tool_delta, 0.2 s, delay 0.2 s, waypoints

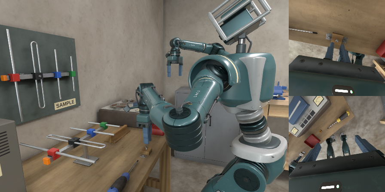R 206 61 1131, 0 100 0, 75 0 67, 110. L 8 305 653, 1 100 0, 38 0 93, 20. Base. Camera 366, 0 18 98, 100 2 0

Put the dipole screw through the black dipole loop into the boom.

R500500500 L506498509500500500500 B499500500
